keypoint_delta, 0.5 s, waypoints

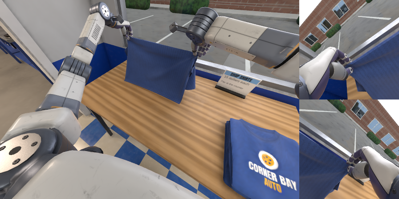R 235 237 521, 17 95 26, 51 -31 80, 0, tips 12 51 120, 21 56 124, 2 58 125, -13 52 122, -27 54 109. L -138 237 760, 17 95 27, -51 32 -80, 0, tips 16 -44 122, 22 -60 126, 3 -57 125, -13 -53 122, -28 -54 109. Base. Head 24 49. Camera 531, 0 75 66, 100 0 0

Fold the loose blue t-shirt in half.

R541463516501499504501498504t509528482i499480490m502488494r500500500l500500500 L540462517502499502502498502t505465478i498525489m501511494r500500500l500500500 B500500500 E499500
